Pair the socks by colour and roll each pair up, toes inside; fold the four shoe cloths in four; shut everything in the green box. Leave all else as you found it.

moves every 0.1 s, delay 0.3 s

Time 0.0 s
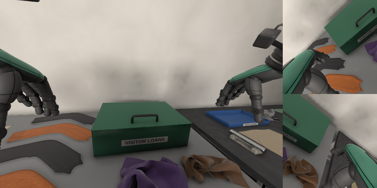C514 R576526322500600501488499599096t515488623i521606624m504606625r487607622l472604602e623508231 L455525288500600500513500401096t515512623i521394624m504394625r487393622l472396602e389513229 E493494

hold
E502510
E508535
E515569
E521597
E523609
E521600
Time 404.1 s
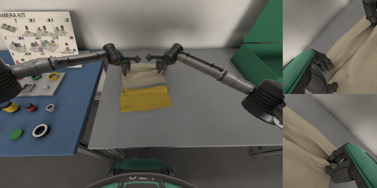C554 R530611375500600501489499599000t517546621i522559625m504558624r487554622l473556609e590557286 L481608371501600504486504401042t514482624i522424626m503425626r488425622l473422610e415541289 E500546

hold
Lt502500500
Lt503500500
hold
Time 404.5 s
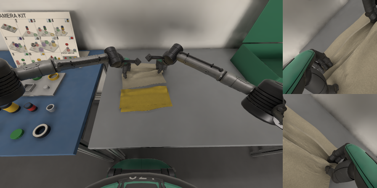C554 R530611375500600501489499599000t517546621i522559625m504558624r487554622l473556609e590557286 L482610372501600504486504401047t513484624i521422626m504422626r487422622l472420610e416543290 E500546

hold
L499503500500500500500t502498500i500502499m500501499r500505500l500504500
L499503500499500500500t502493499i500505499m500502499r500507500l500507500
Lt502488499i500507499m500503499
Lt502485498i500507499m500504500
L500502501t502488498i500506499m500504500r500502500l500503500
L500502501501500500500t501491499i500505500m500505500r500504500l500504500
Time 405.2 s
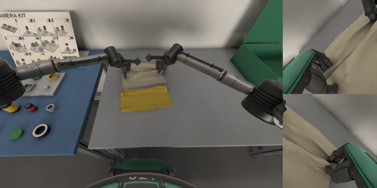C554 R530611375500600501489499599000t517546621i522559625m504558624r487554622l473556609e590557286 L481610371501600503486503401044t514483624i521424625m504423625r487426622l472423610e416542290 E500546

Lt501494499i500505500m500505500r500505500l500505499
Li500505500m500505500
Lt500496499i500505499m500505499r500504500l500504500
Lt500496499i500504499r500504500l500504500
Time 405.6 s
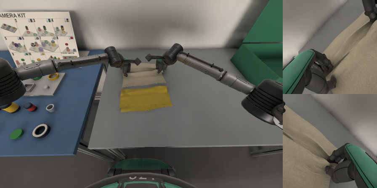C554 R530611375500600501489499599000t517546621i522559625m504558624r487554622l473556609e590557286 L481611371501600503486503401023t516468622i521432624m504428624r487430622l472428610e416543290 E500546

Li500503500m500503500
L500500499501500500500t500497500i500503500m500502500r500503500
Lt500497500m500503500l500502500
L499501500t500497500i500503499r500502500l500502500
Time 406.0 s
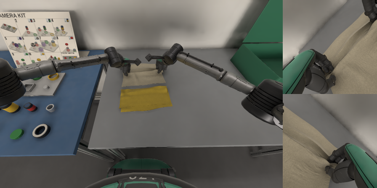C554 R530611375500600501489499599000t517546621i522559625m504558624r487554622l473556609e590557286 L481611371501600504486504401012t516463621i521438624m504434624r487436622l472434609e416543290 E500546

Lt500497499i499504499m500503500r500503500l500503500
Lt500497499
Lm500502500
Lt500497500m500502500r500501500l501501500
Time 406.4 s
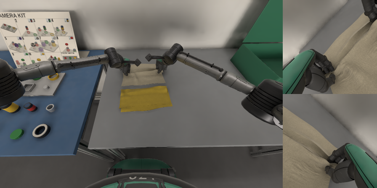C554 R530611375500600501489499599000t517546621i522559625m504558624r487554622l473556609e590557286 L481611371501600505486505401007t516460621i521440624m504437624r487439622l472437609e415543289 E500546

Li500503500r500501500
Lt500496499i500504499m500502500l500502500
Lt500496499m500502500r500502500
L500501500t500495499i500505499m500502500r500502500l500502500
hold
Li500505499m500502500r500502500l500502500
Lt500495498i500506498m500503499
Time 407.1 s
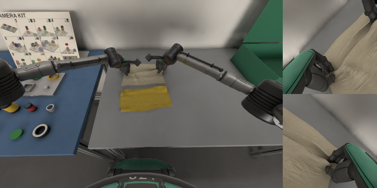C554 R530611375500600501489499599000t517546621i522559625m504558624r487554622l473556609e590557286 L481611371501600505486505401003t517459621i520441624m504440624r487442622l472441609e415543289 E500546

Lt500494498r500502500l500502500
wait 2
R500497501 L500497500t499494498
R500492501 L500493500
R500487501 L500488502m500502500
R500484501 L500484503i500506499
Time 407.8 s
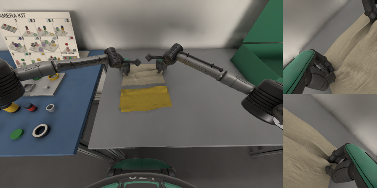C554 R530610375500600501489499599000t517546621i522559625m504558624r487554622l473556609e590557286 L481610371501600505486505401001t517458622i521442624m504442624r487445622l472444609e415543289 E500546

R500481501 L501480504r500501500
R500478502501500500500 L501478505t499494498m500502499l500501500
R501478503 L500477507i500507498r500502500e501488503
R501478504501499500500 L500477508t500493498m500503499e502487503
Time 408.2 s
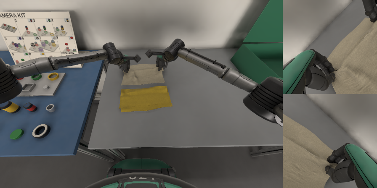C554 R530604376500600501489499599000t517546621i522559625m504558624r487554622l473556609e590555287 L481604372501600505486505401000t517458622i521443625m504443624r487445622l472444609e415540289 E500546

R500479505501499500500 L500477509l500501500
R500478506 L500478510
R500479507501500500500 L500479511501501501500t500492497l500501500
R501480509501500500500 L500480512r500501500
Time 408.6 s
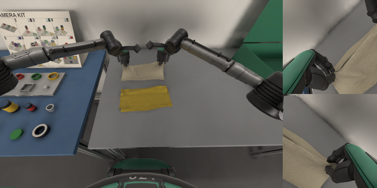C554 R530595377500600503489497599000t517546621i522559625m504558624r487554622l473556609e591551288 L481594375501600505486505401000t517458622i521443625m504444624r487447622l472445609e416535290 E500546

R500481510 L500480514i499507497
R500481511501499500500 L500481515
R501482512 L500482516
R501483512501500500500 L500484515
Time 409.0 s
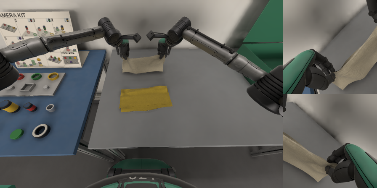C554 R530586381500600504488496599000t517546621i522559625m504558624r487554622l473556609e589548290 L481586381500600505484505401000t517458622i521443625m504444624r487448622l472446609e419533292 E500546

R501490508 L499490510
R500496503501500500500
hold
L500499499
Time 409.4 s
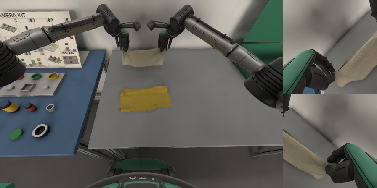C554 R531580386500600505488495599000t517546621i522559625m504558624r487554622l473556609e586545292 L481580387500600505484505401000t517458622i521443625m504444624r487448622l472446609e423531294 E500546

hold
hold
hold
hold
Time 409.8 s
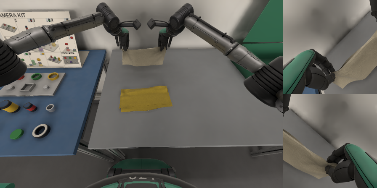C554 R531579386500600505488495599000t517546621i522559625m504558624r487554622l473556609e586545292 L481579387500600505484505401000t517458622i521443625m504444624r487448622l472446609e423531294 E500546

hold
hold
hold
hold
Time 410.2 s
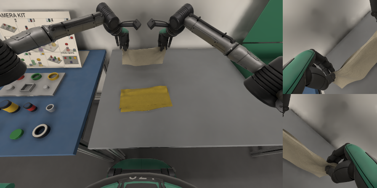C554 R531580386500600505488495599000t517546621i522559625m504558624r487554622l473556609e586545292 L481579387500600505484505401000t517458622i521443625m504444624r487448622l472446609e423531294 E500546

hold
hold
hold
hold
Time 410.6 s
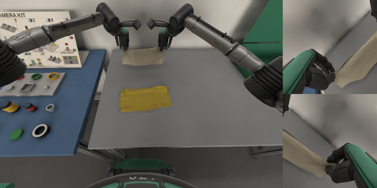C554 R531580386500600505488495599000t517546621i522559625m504558624r487554622l473556609e586545292 L481579387500600505484505401000t517458622i521443625m504444624r487448622l472446609e423531294 E500546

hold
hold
hold
hold
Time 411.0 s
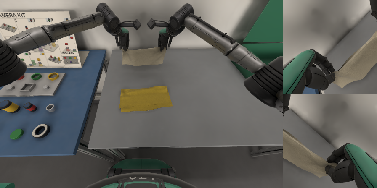C554 R531580386500600505488495599000t517546621i522559625m504558624r487554622l473556609e586545292 L481579387500600505484505401000t517458622i521443625m504444624r487448622l472446609e423531294 E500546

R501505510 L500505511
R501512521e484497507 L500511521
R501517522 L500516521
R501518514501500500500 L500517513502500500500
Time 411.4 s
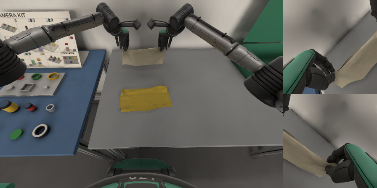C554 R531580386500600505488495599000t517546621i522559625m504558624r487554622l473556609e586545292 L481580387500600505484505401000t517458622i521443625m504444624r487448622l472446609e423531294 E500546

R500515500503500500500 L500514499503500500500e496503498
R500511487505500500500 L500511486504500500500
R500508480505500500500 L499507480505500500500
R500507479505500500500 L500508477505500500500
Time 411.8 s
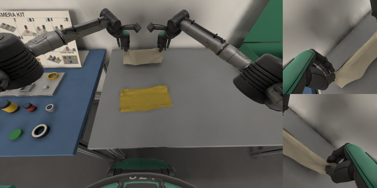C554 R531587393500600506487494599000t517546621i522559625m504558624r487554622l473556609e580546293 L482587393500600506484506401000t517458622i521443625m504444624r487448622l472446609e429534295 E500546

R500507479505500499500 L500507478505500500500
R499507478505500500500 L500508478505501500500
R499508478506500500500 L500509478505501499500
R500511478506500500500 L499511477506500499500
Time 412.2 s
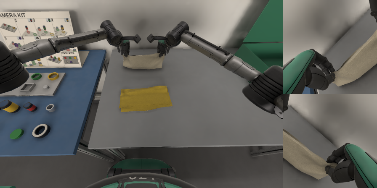C554 R531590386500599514487487598000t517546621i522559625m504558624r487554622l473556609e587550290 L481590386500599514485513402000t517458622i521443625m504444624r487448622l472446609e422535293 E500546

R500514478507500500500 L499514477507500500500e484507490
R500517478507500500500 L500517477507500500500
R500519478507500500500e513510486 L500519478507500500500
R499520480507500500500e510510487 L500520479506500500500
